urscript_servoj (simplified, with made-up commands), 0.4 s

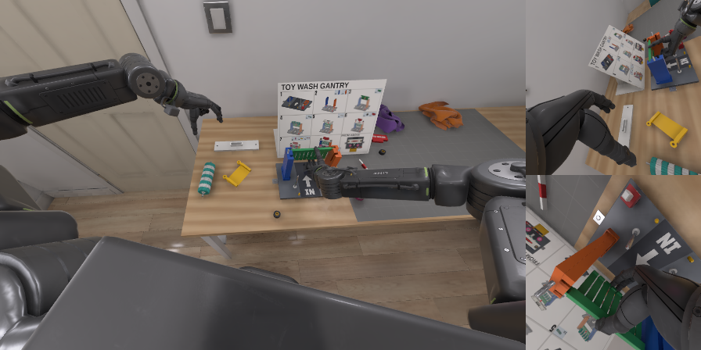R joints 81 32 -121 105 4 -52 -74, 581 -76 113, 96 29 2, 2 1 -100, 55, tips 13 6 104, 20 74 105, 6 74 105, -8 36 47, -18 35 43. L joints 113 73 -116 112 93 -48 3, 503 279 256, 0 0 -100, -82 57 0, 76, tips 13 5 105, 20 -84 105, 6 -84 105, -8 -34 55, -18 -33 49. Torso joints 746. Base. Head 13 56. Camera 123 17 623, 54 12 -83, 22 -98 0
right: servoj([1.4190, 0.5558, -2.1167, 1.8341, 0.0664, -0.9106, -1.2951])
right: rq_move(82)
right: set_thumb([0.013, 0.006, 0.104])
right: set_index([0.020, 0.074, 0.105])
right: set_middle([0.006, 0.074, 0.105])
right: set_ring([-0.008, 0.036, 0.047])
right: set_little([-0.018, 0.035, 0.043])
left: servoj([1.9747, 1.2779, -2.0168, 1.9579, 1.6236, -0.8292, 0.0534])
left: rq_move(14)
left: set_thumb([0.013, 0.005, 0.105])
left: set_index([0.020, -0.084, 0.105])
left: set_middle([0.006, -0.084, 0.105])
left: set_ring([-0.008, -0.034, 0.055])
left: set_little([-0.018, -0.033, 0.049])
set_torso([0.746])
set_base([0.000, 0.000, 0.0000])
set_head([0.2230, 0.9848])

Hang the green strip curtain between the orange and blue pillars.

right: servoj([1.4147, 0.5557, -2.1170, 1.8291, 0.0631, -0.9071, -1.2933])
right: rq_move(128)
right: set_thumb([0.013, 0.013, 0.104])
right: set_index([0.020, 0.070, 0.106])
right: set_middle([0.006, 0.069, 0.104])
left: servoj([1.9742, 1.2768, -2.0168, 1.9566, 1.6241, -0.8289, 0.0531])
left: rq_move(43)
left: set_thumb([0.013, -0.002, 0.105])
left: set_index([0.020, -0.080, 0.105])
left: set_middle([0.005, -0.079, 0.105])
left: set_little([-0.018, -0.033, 0.050])
set_base([0.000, 0.000, 0.0001])
